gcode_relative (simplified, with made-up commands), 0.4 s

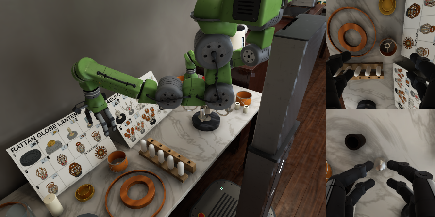R 524 -301 72, 0 0 -100, -94 -34 -1, 22, tips 18 -19 147, 18 19 147, -18 19 147, -18 -19 147. L 442 448 327, 0 0 -100, 100 -5 0, 100, tips 18 58 147, 18 -58 147, -18 -58 147, -18 58 147. Base. Camera -269 807 923, 56 -58 -58, -75 -65 -8

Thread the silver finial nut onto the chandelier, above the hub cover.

T1 G91 G1 X1.5 Y3.4 Z-38.7 A-0.4 B0.3 C0.0 S21.9
T2 G91 G1 X0.0 Y0.0 Z0.0 A0.0 B0.0 C0.0 S100.5
